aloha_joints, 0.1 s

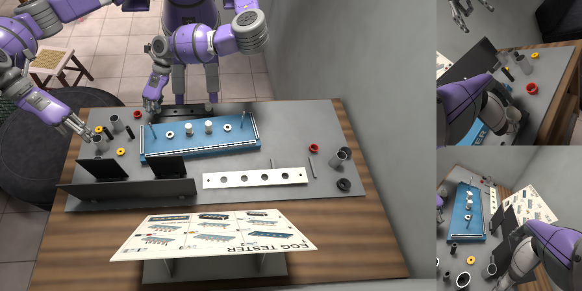R joints 113 55 -66 67 106 -81 -46, 593 -317 233, 0 0 -100, 53 85 0, 96, tips 15 -12 123, 23 106 124, 6 106 125, -10 40 66. L joints 121 5 -110 117 44 -70 96, 388 -135 69, 0 0 -100, -86 50 0, 36, tips 15 -21 124, 24 -72 125, 7 -72 125, -10 -40 66. Torso joints 412. Base. Camera 989 58 797, -49 4 -87, 6 100 1
[2.113, 0.083, -1.928, 2.041, 0.773, -1.221, 1.682, 0.38, 0.015, -0.021, 0.124, 0.024, -0.072, 0.125, 0.007, -0.072, 0.125, -0.010, -0.040, 0.066, 1.969, 0.953, -1.153, 1.161, 1.850, -1.421, -0.805, 1.00, 0.015, -0.012, 0.123, 0.023, 0.106, 0.124, 0.006, 0.106, 0.125, -0.010, 0.040, 0.066, 0.412, 0.000, 0.000, 0.000]

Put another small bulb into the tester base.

[2.112, 0.078, -1.942, 2.037, 0.760, -1.214, 1.693, 0.38, 0.015, -0.021, 0.124, 0.024, -0.072, 0.125, 0.007, -0.072, 0.125, -0.010, -0.040, 0.066, 1.973, 0.953, -1.152, 1.162, 1.850, -1.424, -0.803, 1.00, 0.015, -0.012, 0.123, 0.023, 0.106, 0.124, 0.006, 0.106, 0.125, -0.010, 0.040, 0.066, 0.411, 0.000, 0.000, 0.000]
